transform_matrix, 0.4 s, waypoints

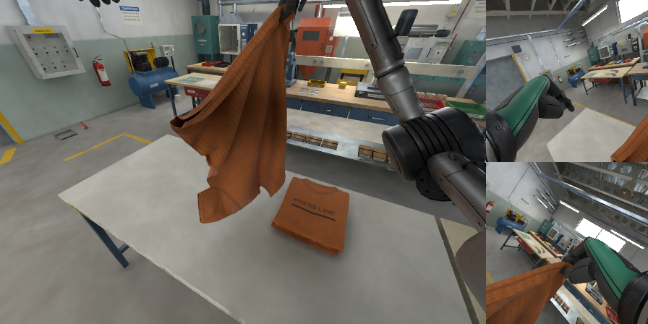R 690 -250 739, 71 -3 -71, 70 -5 71, 0, tips 16 39 124, 22 52 126, 3 48 125, -13 47 121, -27 49 109. L 529 114 754, 65 -16 -75, -75 -29 -59, 0, tips 8 -55 118, 20 -36 120, 2 -57 130, -13 -47 122, -28 -49 110. Base. Head -11 36. Camera 87 -17 713, 79 -16 -59, -20 -98 0
right matrix: 0.053 0.704 0.709 0.690 0.998 -0.047 -0.028 -0.250 0.014 0.709 -0.705 0.739; gripper: 0.000; thumb: 0.016 0.039 0.124; index: 0.022 0.052 0.126; middle: 0.003 0.048 0.125; ring: -0.013 0.047 0.121; little: -0.027 0.049 0.109
left matrix: 0.123 -0.753 0.647 0.529 -0.943 -0.291 -0.160 0.114 0.309 -0.590 -0.746 0.754; gripper: 0.000; thumb: 0.008 -0.055 0.118; index: 0.020 -0.036 0.120; middle: 0.002 -0.057 0.130; ring: -0.013 -0.047 0.122; little: -0.028 -0.049 0.110
base: 0.000 0.000 0.000
head: -0.199 0.630

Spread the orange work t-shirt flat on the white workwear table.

right matrix: -0.045 0.672 0.739 0.724 0.999 0.016 0.046 -0.264 0.019 0.741 -0.672 0.726; thumb: 0.022 0.082 0.097; index: 0.018 0.024 0.111; middle: 0.006 0.035 0.118; ring: -0.013 0.047 0.122; little: -0.027 0.050 0.109
left matrix: 0.190 -0.755 0.628 0.509 -0.889 -0.404 -0.217 0.069 0.417 -0.517 -0.748 0.746; thumb: 0.015 -0.050 0.121; index: 0.020 -0.046 0.123; middle: 0.004 -0.048 0.124; ring: -0.013 -0.051 0.122; little: -0.027 -0.052 0.110
